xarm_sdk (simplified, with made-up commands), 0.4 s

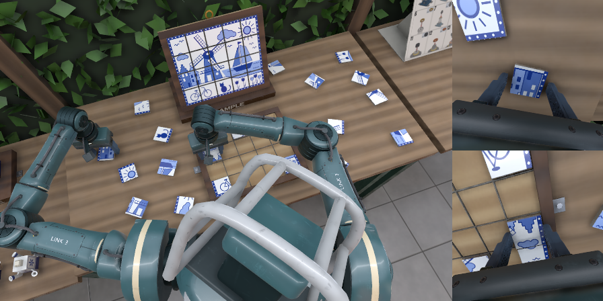R 398 127 30, 0 0 -100, -35 94 -1, 54. L 399 491 17, 1 0 -100, -12 99 0, 69. Base. Camera 4 25 864, 43 6 -90, 5 -100 -4
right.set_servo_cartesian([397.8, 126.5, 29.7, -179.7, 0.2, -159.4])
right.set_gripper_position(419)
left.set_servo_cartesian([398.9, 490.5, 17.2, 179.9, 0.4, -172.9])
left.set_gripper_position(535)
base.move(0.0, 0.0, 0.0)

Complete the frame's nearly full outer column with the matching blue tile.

right.set_servo_cartesian([397.9, 126.9, 29.5, -179.7, 0.2, -159.4])
right.set_gripper_position(534)
left.set_servo_cartesian([399.1, 490.4, 16.8, 180.0, 0.4, -172.9])
left.set_gripper_position(372)
